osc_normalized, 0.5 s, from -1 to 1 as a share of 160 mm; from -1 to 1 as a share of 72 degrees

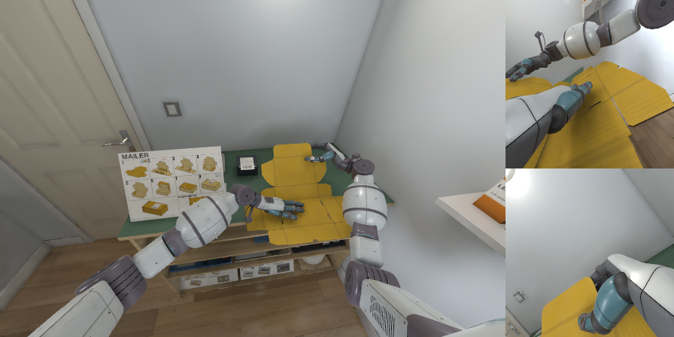R 817 -427 1052, 38 89 -23, 92 -34 19, 56, tips 21 20 153, 30 96 154, 5 97 155. L 605 -219 838, 2 -24 -97, -3 97 -24, 35, tips 73 -128 92, 37 -177 120, 6 -190 125. Base. Camera 149 -14 1529, 77 -14 -62, -18 -98 0

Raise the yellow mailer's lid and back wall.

[-0.184, 0.000, 0.141, -0.139, -0.333, 0.084, 0.06, 0.000, 0.000, 0.000, 0.000, 0.000, 0.000, 0.000, 0.000, 0.000, 0.000, 0.000, 0.000, 0.000, 0.000, 0.000, 0.66, 0.000, 0.000, 0.000, 0.000, 0.000, 0.000, 0.000, 0.000, 0.000, 0.000, 0.000, 0.000]
